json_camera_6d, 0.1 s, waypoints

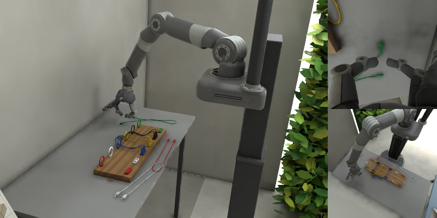R -243 41 2054, -16 90 41, -87 -32 36, 18, tips 0 -22 158, 30 124 157, 0 19 160, -30 125 157. Base. Camera 851, 6 -93 -37
{"arm": {"position": [-0.243, 0.041, 2.054], "rotation": [-0.458, 0.305, -0.835, -0.875, -0.322, 0.362], "gripper": 0.018, "thumb": [0.000, -0.022, 0.158], "index": [0.030, 0.124, 0.157], "middle": [0.000, 0.019, 0.160], "ring": [-0.030, 0.125, 0.157]}, "base": [0.000, 0.000, 0.000]}

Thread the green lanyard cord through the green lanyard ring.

{"arm": {"position": [-0.242, 0.041, 2.054], "rotation": [-0.470, 0.297, -0.831, -0.867, -0.333, 0.371], "gripper": 0.018, "thumb": [0.000, -0.022, 0.158], "index": [0.030, 0.124, 0.158], "middle": [0.000, 0.020, 0.160], "ring": [-0.030, 0.125, 0.157]}, "base": [0.000, 0.000, 0.000]}
